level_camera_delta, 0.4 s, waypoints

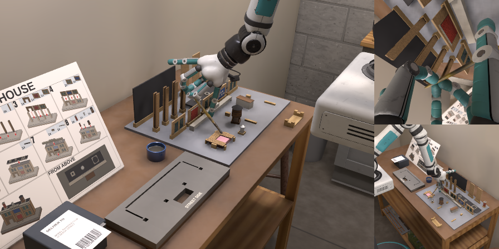R 20 563 1191, -68 72 14, -37 -17 -91, 3, tips 0 -8 132, 100 -32 140, 6 8 133, -6 8 133, -100 -33 140. Base. Camera 690, 2 49 87, 100 -4 0

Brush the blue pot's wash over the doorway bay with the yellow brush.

R486493507500500500497t500507495i500500500m494493493r503495497l500500500 B500500500
